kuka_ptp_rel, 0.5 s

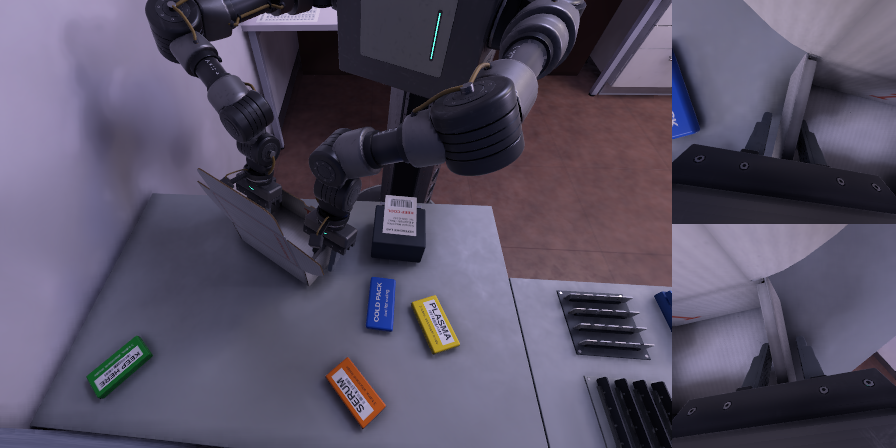R joints 93 20 -117 104 -62 -22 -6, 553 -156 26, 33 -1 -94, -3 -100 0, 34. L joints 96 4 -121 94 -58 -15 -3, 563 62 26, 33 -1 -94, -3 -100 0, 34. Torso joints 709. Base. Camera 829 312 701, -45 -35 -82, -56 83 -5

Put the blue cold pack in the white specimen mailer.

R: PTP_REL {A1 10.50, A2 1.99, A3 3.85, A4 5.56, A5 -5.45, A6 9.99, A7 1.05}
L: PTP_REL {A1 6.70, A2 1.42, A3 3.82, A4 4.20, A5 -4.42, A6 4.99, A7 2.56}
SET_torso({t1 1.8})
